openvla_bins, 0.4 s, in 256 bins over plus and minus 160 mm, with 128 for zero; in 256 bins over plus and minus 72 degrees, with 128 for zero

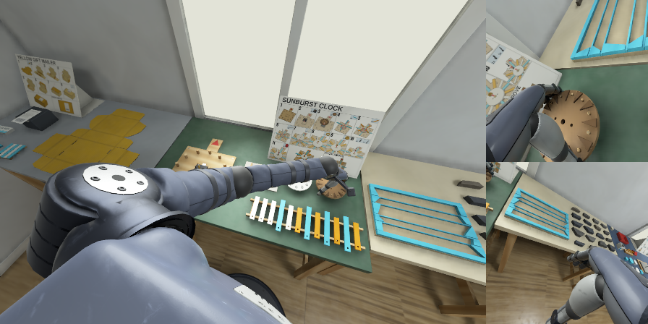R 563 401 272, 0 62 78, 63 -61 48, 96, tips 15 -12 123, 21 106 124, 4 106 125, -13 107 122, -28 104 102. L 378 107 775, 1 62 79, -88 38 -28, 96, tips 15 19 119, 22 -115 119, 4 -114 121, -12 -112 119, -28 -106 101. Base. Head 39 52. Camera 705, 0 -62 -78

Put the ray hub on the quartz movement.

128 128 128 128 128 128 255 128 128 128 128 128 128 128 128 128 128 128 128 128 128 128 100 112 115 128 134 136 255 128 136 125 128 125 127 128 125 127 128 127 128 128 128 128 128 128 128 128 128
